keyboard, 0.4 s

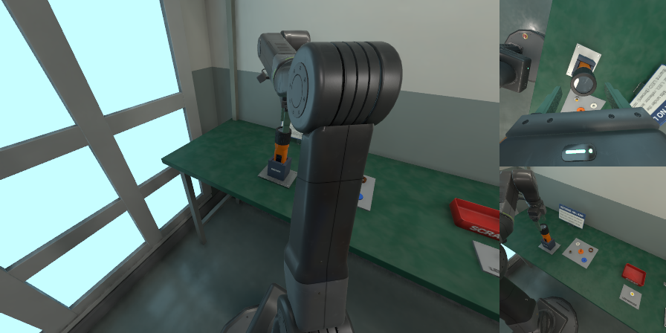R 121 274 613, 0 100 0, 7 0 100, 82. Base. Camera 512, 0 60 80, 100 0 0

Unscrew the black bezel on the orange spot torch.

> f35 w1 e12
